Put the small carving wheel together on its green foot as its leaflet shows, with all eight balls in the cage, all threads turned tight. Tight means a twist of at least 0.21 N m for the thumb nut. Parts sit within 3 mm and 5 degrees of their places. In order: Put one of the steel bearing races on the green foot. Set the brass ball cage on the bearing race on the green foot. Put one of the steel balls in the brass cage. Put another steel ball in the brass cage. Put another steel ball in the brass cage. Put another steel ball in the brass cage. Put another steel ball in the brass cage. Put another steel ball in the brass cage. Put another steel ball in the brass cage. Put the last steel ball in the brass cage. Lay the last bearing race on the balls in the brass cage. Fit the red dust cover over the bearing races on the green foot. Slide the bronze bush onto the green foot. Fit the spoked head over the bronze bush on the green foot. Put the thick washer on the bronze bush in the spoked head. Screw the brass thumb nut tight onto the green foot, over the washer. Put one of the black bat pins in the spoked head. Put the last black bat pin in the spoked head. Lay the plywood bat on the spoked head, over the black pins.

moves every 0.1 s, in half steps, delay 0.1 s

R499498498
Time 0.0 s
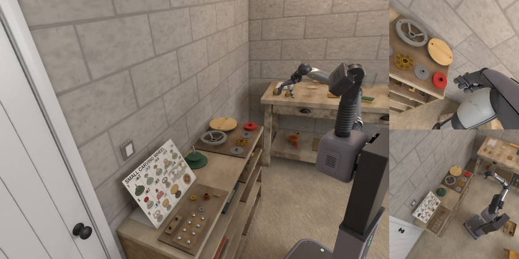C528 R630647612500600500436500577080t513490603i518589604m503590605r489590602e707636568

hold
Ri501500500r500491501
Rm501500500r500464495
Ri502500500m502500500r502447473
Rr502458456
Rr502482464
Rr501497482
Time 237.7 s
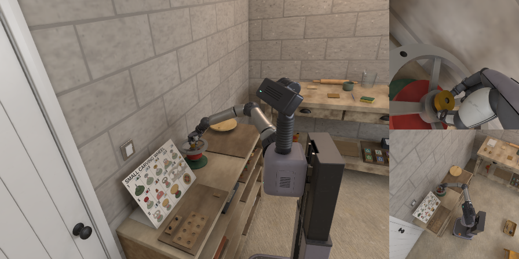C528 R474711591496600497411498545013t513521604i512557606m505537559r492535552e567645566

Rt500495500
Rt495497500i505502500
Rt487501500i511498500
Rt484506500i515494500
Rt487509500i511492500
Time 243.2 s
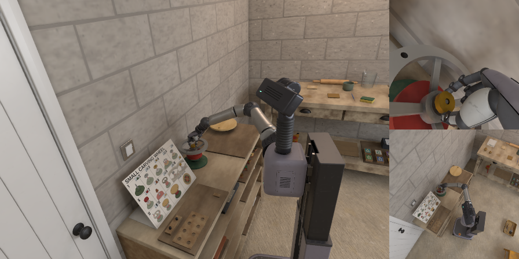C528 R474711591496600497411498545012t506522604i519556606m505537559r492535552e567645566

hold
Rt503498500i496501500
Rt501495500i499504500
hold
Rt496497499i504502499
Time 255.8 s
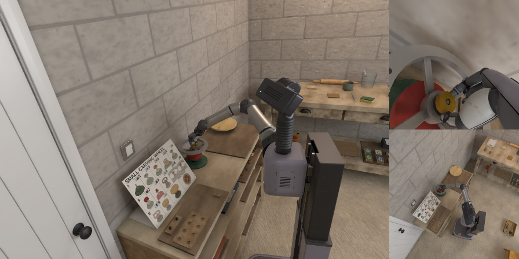C528 R474711590496600497433499574011t506522603i513557605m506536554r492535548e561638561

R500496496500514500500
R499496494500512500500
R500498496500498500500t515528489m500501500r500501499
hold
hold
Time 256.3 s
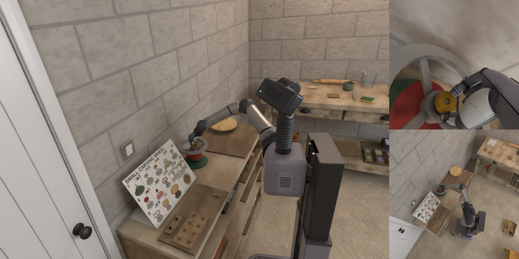C528 R474711590496600497437500577012t507522603i514556605m506538553r492536547e559637560

R500496496t516528489
hold
Rt516530487i504471487
R499498494500508500500t516532486i505470486
R499496494500512500500
R499496494500516500500t516532485
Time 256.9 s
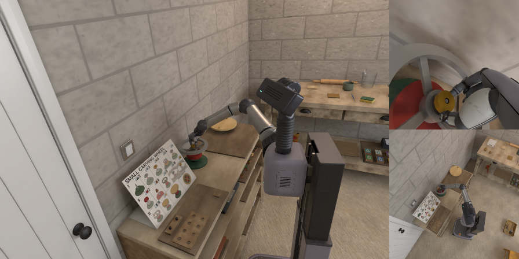C528 R475711591496600497438500579012t508522603i513556605m506538553r492536547e559636560

R499496494500516500500
R499496494500516500500
R498496495500516500500t517532485
hold
hold
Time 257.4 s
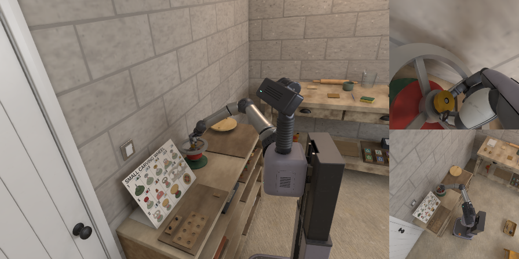C528 R475712591497600498446500584011t509523603i513555605m506538553r492536547e557635559

Ri505475488
R484496490
hold
R482494489t508521492i503482493
R473492484t503506498i501494498
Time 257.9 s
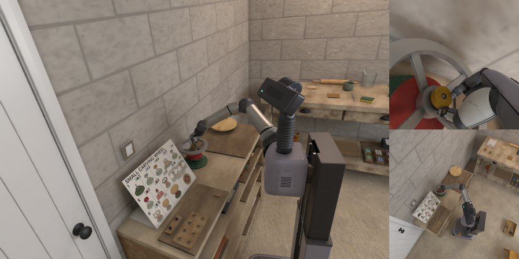C528 R477712591497600498448500585007t514525603i513552604m506538553r492536547e557635559

R466492478t500499500i500501500
Rt502499500i500501500
R475494483t504499500i500501500
R490498492t504498499i501500499
Rt502494500i501506500m500499504r500499504
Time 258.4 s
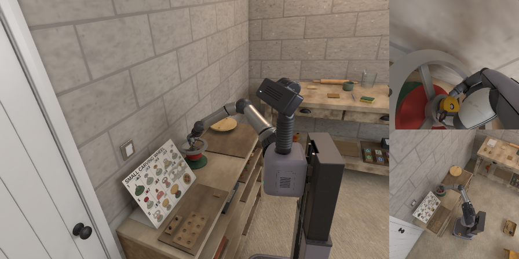C528 R471711588496600498447500585015t513520604i512558605m506538553r492536547e554635557

Rt499494501i500508500m500498506r500497505
Ri500505501m500499506r500498506
Rm500500505r500499505
R501498497m500500504
R507498501r500500502
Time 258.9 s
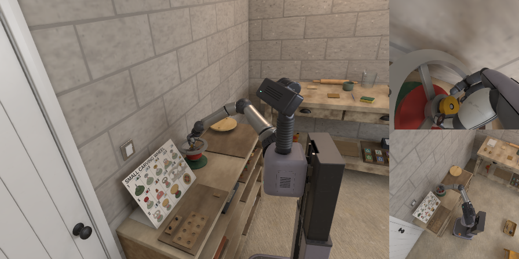C528 R472711589496600497447500585024t513514604i513565606m506536560r492534554e554635557

R513498505
R512498503
hold
hold
hold
